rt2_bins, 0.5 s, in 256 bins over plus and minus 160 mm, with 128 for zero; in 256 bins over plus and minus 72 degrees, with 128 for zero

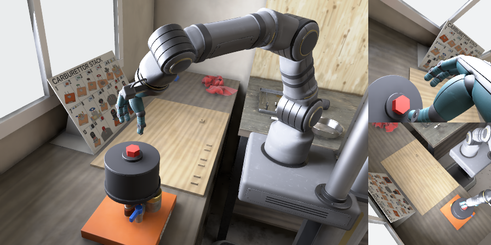R 441 316 1128, 0 0 -100, 84 -54 -1, 50, tips 12 8 104, 20 71 105, 5 71 105. Base. Camera 209 779 1430, 21 -84 -49, -95 -29 9

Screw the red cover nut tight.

0 125 98 132 128 128 131 0 128 113 127 128 139 128 128 143 128 128 128 128
